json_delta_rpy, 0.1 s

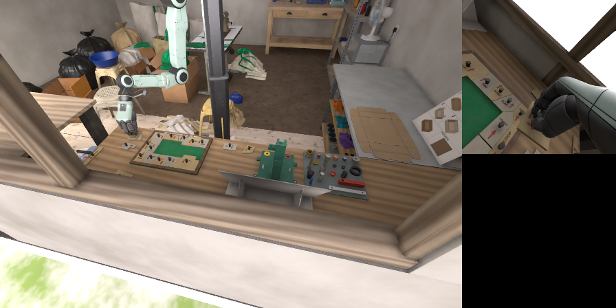R 400 369 162, 1 0 -100, 21 98 0, 6, tips 20 45 148, 31 69 150, 8 69 149, -13 50 70. Base. Camera -7 1377 886, -10 -71 -70, -99 16 -2

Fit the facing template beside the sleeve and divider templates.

{"arm": {"position": {"x": -13.5, "y": -4.1, "z": -7.7}, "rotation": {"roll": 0.0, "pitch": -0.1, "yaw": 7.9}, "grip": 0.00}}
